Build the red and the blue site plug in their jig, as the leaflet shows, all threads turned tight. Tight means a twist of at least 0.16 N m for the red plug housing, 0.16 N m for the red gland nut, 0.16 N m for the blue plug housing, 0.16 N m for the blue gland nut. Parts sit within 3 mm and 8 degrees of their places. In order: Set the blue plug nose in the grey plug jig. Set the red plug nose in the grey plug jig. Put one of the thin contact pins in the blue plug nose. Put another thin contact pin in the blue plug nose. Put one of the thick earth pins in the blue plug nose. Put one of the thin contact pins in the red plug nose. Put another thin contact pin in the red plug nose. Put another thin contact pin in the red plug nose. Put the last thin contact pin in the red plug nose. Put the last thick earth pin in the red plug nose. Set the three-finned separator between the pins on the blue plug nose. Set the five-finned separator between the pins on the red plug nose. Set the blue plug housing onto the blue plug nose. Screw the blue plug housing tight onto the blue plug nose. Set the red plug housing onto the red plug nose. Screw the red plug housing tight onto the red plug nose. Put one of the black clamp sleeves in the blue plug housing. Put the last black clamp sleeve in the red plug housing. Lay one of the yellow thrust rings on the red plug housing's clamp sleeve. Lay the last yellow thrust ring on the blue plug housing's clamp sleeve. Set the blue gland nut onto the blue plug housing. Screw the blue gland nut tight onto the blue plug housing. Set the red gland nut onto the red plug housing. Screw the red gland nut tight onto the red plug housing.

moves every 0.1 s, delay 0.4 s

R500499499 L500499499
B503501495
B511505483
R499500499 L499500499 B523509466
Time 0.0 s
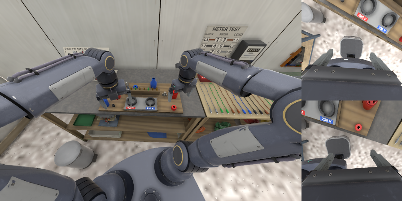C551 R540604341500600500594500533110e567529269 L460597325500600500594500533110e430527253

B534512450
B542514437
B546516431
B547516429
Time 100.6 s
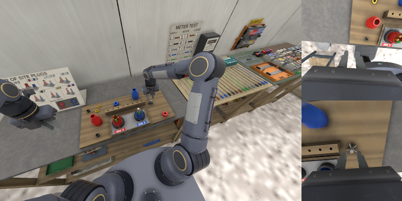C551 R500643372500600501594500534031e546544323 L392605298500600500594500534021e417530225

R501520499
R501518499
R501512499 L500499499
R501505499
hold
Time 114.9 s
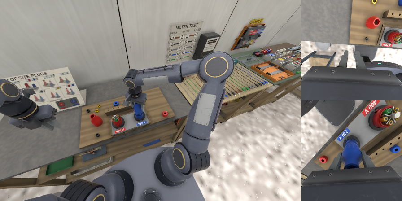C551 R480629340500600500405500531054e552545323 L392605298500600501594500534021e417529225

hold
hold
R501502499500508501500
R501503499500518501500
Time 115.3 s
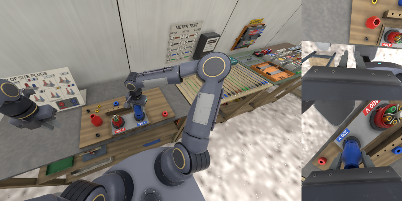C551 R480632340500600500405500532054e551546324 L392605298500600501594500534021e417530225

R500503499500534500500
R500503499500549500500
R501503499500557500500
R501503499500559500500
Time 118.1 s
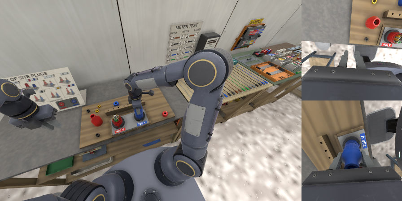C551 R480632340500600500514500401054e535532303 L392605298500600501594500534021e417529225

hold
hold
hold
R501499499500496501500
R501499499500478501500
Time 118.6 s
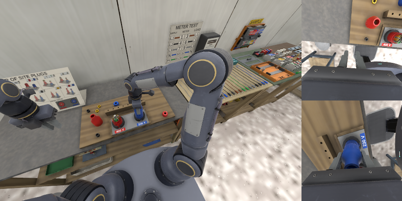C551 R480632340500600500514500401062e535532303 L392605298500600501594500534021e417529225

R501500499500459500500
R501500499500448500500
R500499499500446500500
R501499499500445500500e509505511
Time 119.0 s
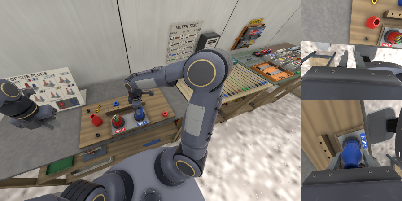C551 R480632340500600500518500402063e536532304 L392605298500600501594500534021e417529225

R501499500500447500500
R501500500500447500500
R500500499500445500500
R501500499500445500500
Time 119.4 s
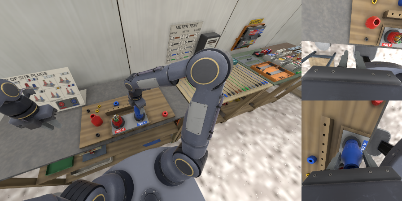C551 R480632340500600500579500439063e539533307 L392605298500600501594500534021e417529225

R501499499500445500500
R501499499500446500500
R501500499500447500500
R501500499500445500500
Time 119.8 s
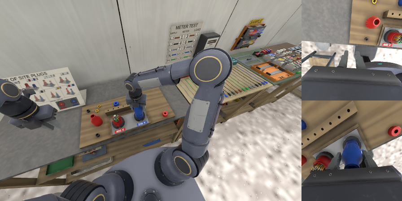C551 R480633340500600500599500511063e542535311 L392605298500600501594500534021e417529225

R501499499500446500500e508508511
R500499499500446500500
R501500500500447500500
R500500500500446500500
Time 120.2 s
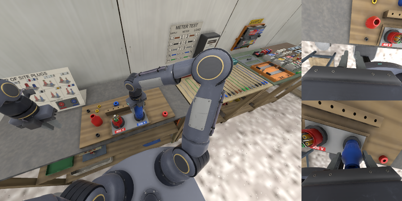C551 R480633340500600500563500577063e544537314 L392605298500600501594500534021e417529225

R501499499500445500500
R501499499500445501500
R501500499500446501500
R501500499500445500500e508511513
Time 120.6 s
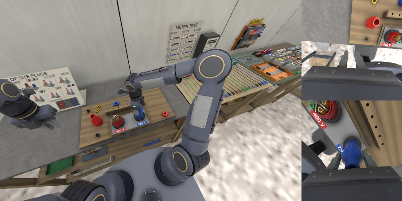C551 R480633340500600500492500600063e547541318 L392605298500600501594500534021e417529225

R501500499501449500500
R500499500500467500500
R501499499500487500500
hold
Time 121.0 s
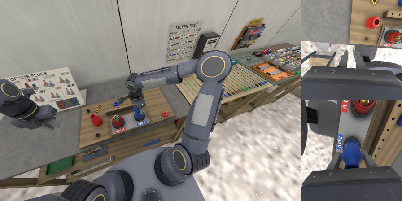C551 R480633340500600500425500566063e550544322 L392605298500600501594500534021e417529225

R501500499500500500460
R500500499500500500460
R500500499500500500460
R500499499501500500460
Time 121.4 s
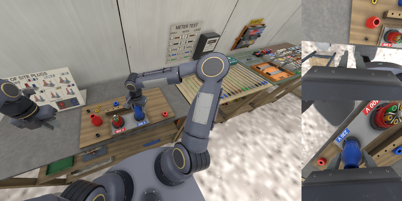C551 R480633340500600500405500532063e551546324 L392605298500600501594500534021e417529225

R501499499500500500490
R501499500500500500490
R501499500500502500490
R501500499500508500500
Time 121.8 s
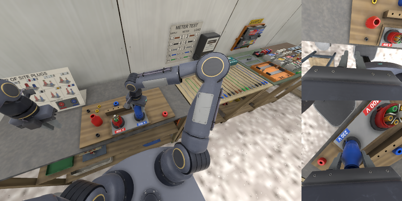C551 R480633340500600500405500531054e551546324 L392605298500600501594500534021e417529225

R500501499501517500500
R500501499500534500500
R500501499500549500500
R501501499500556500500
